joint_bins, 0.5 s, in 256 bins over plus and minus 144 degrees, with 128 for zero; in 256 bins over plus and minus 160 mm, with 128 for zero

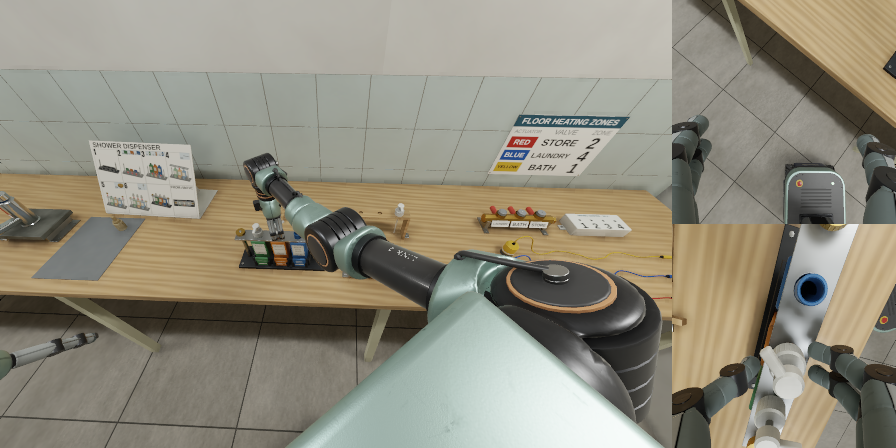R joints 57 -3 35 -2 -92 -158, 675 -202 980, 0 0 -100, -95 32 0, 42, tips 0 -30 146, 12 29 147, -12 29 147. L joints 17 29 126 35 -112 110, 501 302 1124, 42 -6 -91, -2 -100 5, 126, tips 0 75 145, 12 -74 147, -12 -74 147. Torso joints 833. Base. Head -35 47. Camera 120 -45 1594, 55 -39 -73, -58 -82 0

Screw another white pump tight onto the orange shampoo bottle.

128 128 128 128 128 124 65 128 132 128 128 124 128 128 123 128 128 128 128 128 128 128 255 128 128 128 128 128 128 128 128 128 128 128 128 128 128 128
